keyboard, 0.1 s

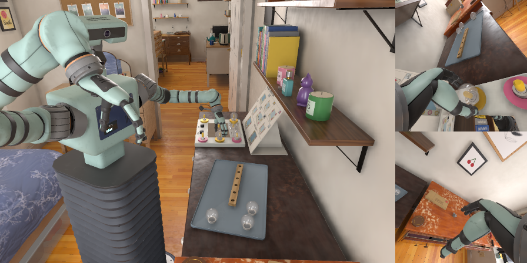R -153 219 463, 0 100 0, 88 0 -48, 81, tips 13 -10 103, 18 89 104, 3 90 105. L 109 637 1310, -1 100 0, -47 0 88, 60, tips 14 -4 105, 17 -76 105, 3 -76 105. Base. Camera 713, -1 43 90, 100 2 0

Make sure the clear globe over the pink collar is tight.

L> d4 r13 q1
